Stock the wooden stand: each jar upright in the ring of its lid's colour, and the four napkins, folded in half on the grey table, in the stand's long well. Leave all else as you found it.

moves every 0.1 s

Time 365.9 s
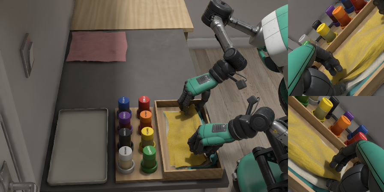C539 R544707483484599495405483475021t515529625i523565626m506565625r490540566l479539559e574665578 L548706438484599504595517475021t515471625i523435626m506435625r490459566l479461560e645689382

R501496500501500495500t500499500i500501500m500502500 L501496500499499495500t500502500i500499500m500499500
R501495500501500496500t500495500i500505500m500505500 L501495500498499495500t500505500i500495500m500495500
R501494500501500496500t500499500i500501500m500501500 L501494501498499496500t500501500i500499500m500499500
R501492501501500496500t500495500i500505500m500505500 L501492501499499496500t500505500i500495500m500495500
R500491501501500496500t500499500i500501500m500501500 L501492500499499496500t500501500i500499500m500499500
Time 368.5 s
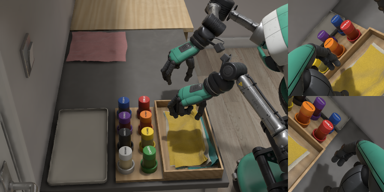C539 R533694512495600498403495475049t515515624i523579626m506579626r490540566l479539559e580666597 L536692466496600501598505480050t515486625i524421626m506421625r490460566l479461560e610680394

R483502553 L482502552e461490532
R483502553500500499500 L482502552500500500500e464490535
R483502553 L482502552e467492537
R483501553 L482501553e470491540
R483501552 L482501552e473492542
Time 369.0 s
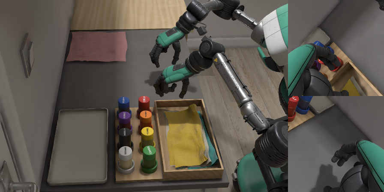C539 R523695540496600498403496475049t515515624i523579626m506579626r490540566l479539559e591674615 L526693494496600500598504480050t515486625i524421626m506421625r490460566l479461560e590675414

R484501549 L484501548e477495541
R486502543 L485501542e483496536
R489501535 L488501534e488495531
R492500527 L491500526500500500500
R494500518501500500500 L494500518
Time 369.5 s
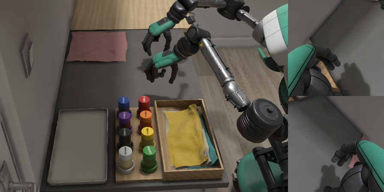C539 R517696559496600498403496475049t515515624i523579626m506579626r490540566l479539559e598678623 L520694513497600500598503480050t515486625i524421626m506421625r490460566l479461560e582672433

R496500511 L496500511
hold
hold
hold
hold
hold
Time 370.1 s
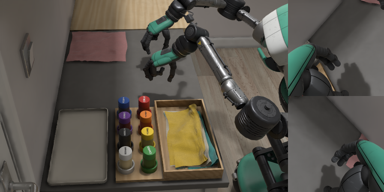C539 R516696561496600499403496475049t515515624i523579626m506579626r490540566l479539559e599678624 L519694515497600500598503480050t515486625i524421626m506421625r490460566l479461560e581672435

B503495500
B507486500
B513475500
L499502504 B517465500
L499501503500500500500 B522457500
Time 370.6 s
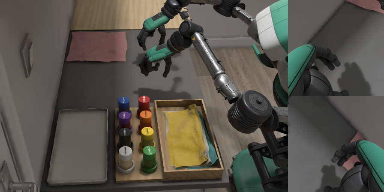C539 R512696568496600499403496475049t515515624i523579626m506579626r490540566l479539559e594678633 L515694521496600501598504480050t515486625i524421626m506421625r490460566l479461560e575672444

B525451500
B528446500
B529442500
B530440500
R500500501 B530440500
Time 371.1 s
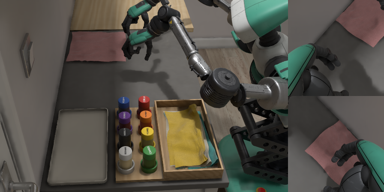C539 R494696599496600499403496475049t515515624i523579626m506579626r490540566l479539559e577678661 L497694552496600501598504480050t515486625i524421626m506421625r490460566l479461560e559672472

B530443500
B528447500
B524453500
L501499499 B520459500
R502498499500500500500 B516468500
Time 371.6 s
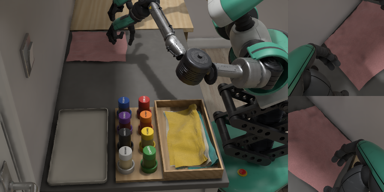C539 R478696625496600499403496475049t515515624i523579626m506579626r490540566l479539559e561678687 L481695579497600500598503480050t515486625i524421626m506421625r490460566l479461560e543672499

B511478500
B506488500
hold
hold
hold
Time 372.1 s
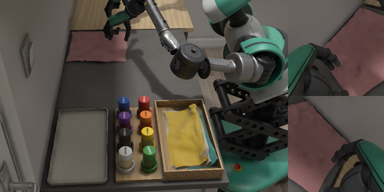C539 R475696631496600499403496475049t515515624i523579626m506579626r490540566l479539559e558678693 L478694584496600501598504480050t515486625i524421626m506421625r490460566l479461560e540672505

hold
hold
hold
hold
R497500499 L497500499
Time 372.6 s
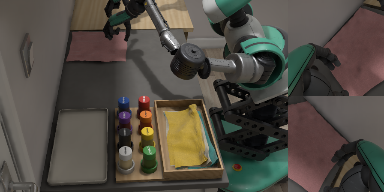C539 R475696631496600499403496475049t515515624i523579626m506579626r490540566l479539559e558678694 L478694584496600501598504480050t515486625i524421626m506421625r490460566l479461560e540672505

R492502499 L491502499
R483505499 L483506499
R475507498 L475508498
R466510498 L465511496
R461511497500500500500 L459513496500500500500
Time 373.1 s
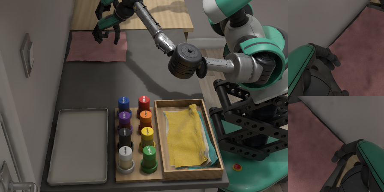C539 R462700630497600499403497475049t515515624i523579626m506579626r490540566l479539559e552679689 L465698583497600501598503480050t515486625i524421626m506421625r490460566l479461560e538675509

R460512497501500499500 L459513496
R464512497 L463513496500500500500
R473514498 L472514497e497504518
R482515499 L482515499
R491513499 L491513499
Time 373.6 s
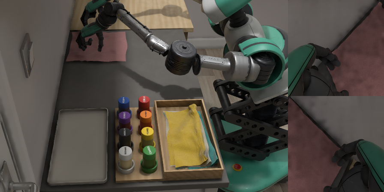C539 R447708629498600499403498474049t515515624i523579626m506579626r490540566l479539559e542680678 L449706582498600501598502480050t515486625i524421626m506421625r490460566l479461560e536678519

R497510499 L496510499
L499505500
hold
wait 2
R500500500
hold
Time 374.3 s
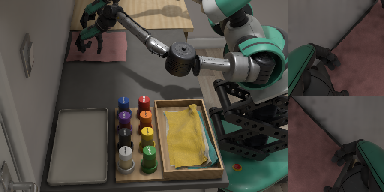C539 R447709628498600499403498475049t515515624i523579626m506579626r490540566l479539559e542681678 L449708582497600501598503480050t515486625i524421626m506421625r490460566l479461560e535679519

L500499499
hold
L501499499
L501499500
hold
hold
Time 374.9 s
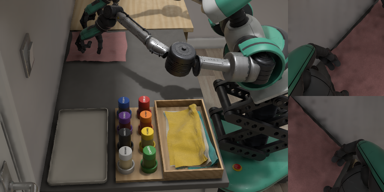C539 R447710628498600499403498475049t515515624i523579626m506579626r490540566l479539559e542681678 L449708582497600501598503480050t515486625i524421626m506421625r490460566l479461560e535679519

R501501500 L501500500
R501502500 L501502500
R501505500 L500506499
R501507499 L500508499
R501509499 L501509499
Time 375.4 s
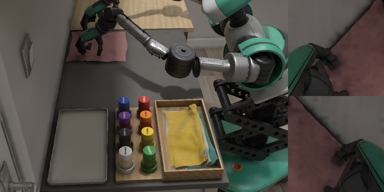C539 R447712628498600499403498475049t515515624i523579626m506579626r490540566l479539559e542682679 L449711581497600501598503480050t515486625i524421626m506421625r490460566l479461560e535681519

R501509499 L502509500
R501507500 L501507500
R501505500 L500505499
R500504500 L500504499
R500504500 L501504500
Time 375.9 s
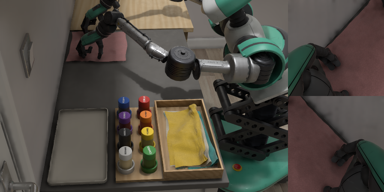C539 R447716628498600499403498475049t515515624i523579626m506579626r490540566l479539559e542684679 L449714581497600501598503480050t515486625i524421626m506421625r490460566l479461560e535682517

R500503500 L501503500
R501503500 L500503500
L500504500
R500503500
Lt500501500
Rt501498500
R499503500t501500500i500499499m500499499 L499503500t500499500i500502500m500502500
Rt501505500i500496499m500497499r500500499 Lt500496500i500503500
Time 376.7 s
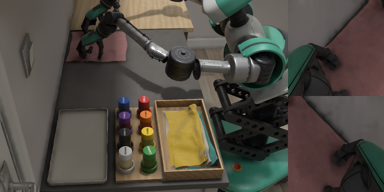C539 R447716628498600499403498475049t515515624i523579626m506579625r490540566l479539559e542684679 L449714581498600501598503480049t515485624i524422626m506421625r490460566l479461560e535683517

R498503499t500502500i500497500m500497500r500501500 L498503500t501490499i500505499m500504499r500500497l500500497
Rt501503500i500499500m500499500r500501500 Lt501484498i499508499m500507499
R497503500t501509499i500497500m500497500r500500498l500501499 L497503500t501485498m500506499r500500497l501500497
R497503500t501505500m500497500r500499500l500501500 Lt501484497i500507499m500506499r500500497l501499498
Rt501501500i500495500m500495500l500500501 L497502501t501490498i500505499m500505499r500500497l501499498
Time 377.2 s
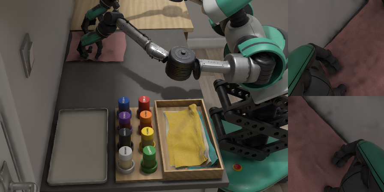C539 R447716628498600499403498475044t514515624i523574625m506574625r490540565l478539559e542684679 L449715581498600501598503480027t515472623i523431625m506429624r490460562l479460556e535683518

R497503500t501503500i500499500m500499500r500500501 L497501501t501490498i500505499m500506499l500500498
Rt501510499i500498499m500498499r500501499l501500499 L498501501t500496500i500504500r500500497l500500498
Rt501518498i500495499m500496499r500500497l501500497 Lt500500501i500502500m500502500l500500498
Rt502522497i499493499m500494498r500500497 Lt499504502m500500501r500499497l500499498
Rt501502500i500502501m500501501r500500501l500500501 Li500501500
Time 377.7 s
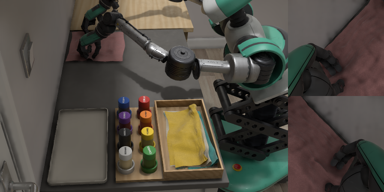C539 R447716628498600499403498475029t515524624i523568624m506569624r490540563l479539557e542684678 L448715581497600501598503480016t516466622i523435624m506435624r490460558l479460553e535683518

Rt501504499i500499500m500497500r500500501l500500501 Lt499504501r500498500
R499502499t500495502i501504501m500503502r500500502l500500502 Lr500499502l500500501
Rt500495502r500500502 Lt499505502i501500501m500500501r500500503l500501502
Lr500501503l500501503
Rt500498501i500499500m500499500 Lt499505501l500500502
